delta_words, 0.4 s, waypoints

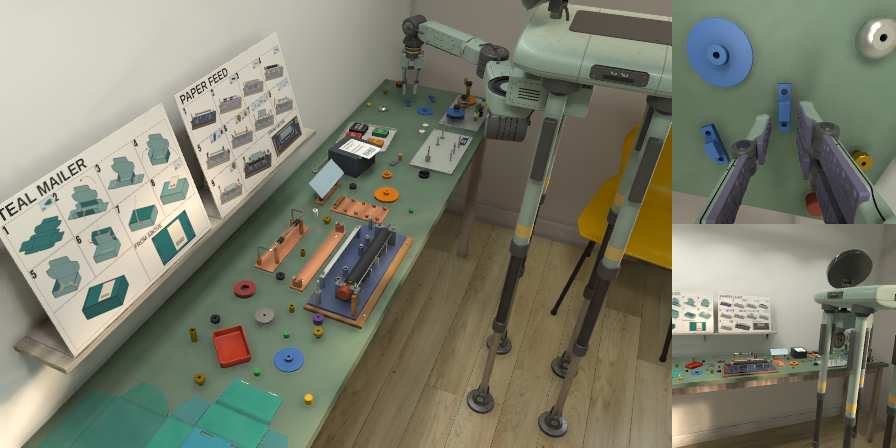R 284 985 2158, 0 100 1, -99 0 17, 24. Base. Camera 1826, 0 61 80, 100 0 0

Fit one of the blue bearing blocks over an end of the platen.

R left 1 down 31 near 1 tipaway 0
